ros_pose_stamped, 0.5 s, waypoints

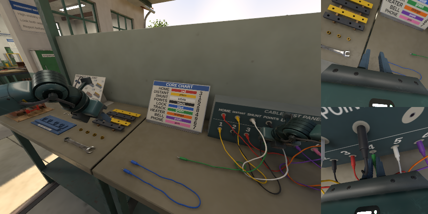R 594 -437 84, 62 -19 -76, -29 -96 1, 10. L 478 280 226, 60 -11 -79, -18 -98 0, 26. Base. Camera 120 11 464, 90 11 -43, 12 -99 0
right_pose: {position: {x: 0.5937, y: -0.4368, z: 0.0842}, orientation: {x: 0.929, y: -0.135, z: 0.340, w: 0.053}}
right_gripper: {position: 0.0101}
left_pose: {position: {x: 0.4776, y: 0.2800, z: 0.2262}, orientation: {x: 0.943, y: -0.087, z: 0.321, w: 0.028}}
left_gripper: {position: 0.0256}
base: {forward: 0.0000, left: 0.0000, turn_left: 0.000}

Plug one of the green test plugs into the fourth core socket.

right_pose: {position: {x: 0.6105, y: -0.4410, z: 0.0844}, orientation: {x: 0.929, y: -0.134, z: 0.341, w: 0.053}}
right_gripper: {position: 0.0004}
left_pose: {position: {x: 0.4779, y: 0.2801, z: 0.2259}, orientation: {x: 0.943, y: -0.087, z: 0.320, w: 0.028}}
base: {forward: 0.0001, left: 0.0000, turn_left: 0.000}
